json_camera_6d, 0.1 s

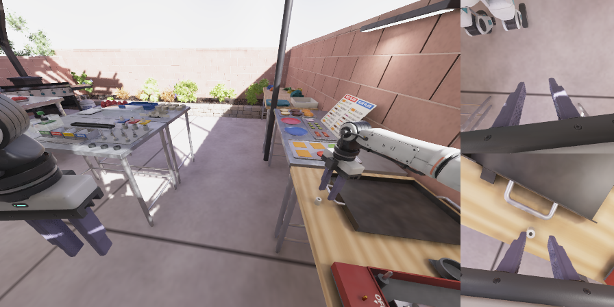R 382 152 607, 0 86 52, 14 51 -85, 43. L -279 184 303, 0 85 53, -100 1 -3, 47. Base. Camera 1381, 0 -85 -52
{"right": {"position": [0.382, 0.152, 0.607], "rotation": [0.990, -0.069, 0.122, 0.140, 0.513, -0.847], "gripper": 0.043}, "left": {"position": [-0.279, 0.184, 0.303], "rotation": [0.033, 0.528, -0.849, -0.999, 0.015, -0.030], "gripper": 0.047}, "base": [0.000, 0.000, 0.000]}

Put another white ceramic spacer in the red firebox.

{"right": {"position": [0.373, 0.151, 0.620], "rotation": [0.994, -0.062, 0.093, 0.111, 0.521, -0.846], "gripper": 0.043}, "left": {"position": [-0.278, 0.184, 0.303], "rotation": [0.032, 0.528, -0.848, -0.999, 0.014, -0.030], "gripper": 0.047}, "base": [0.000, 0.000, 0.000]}
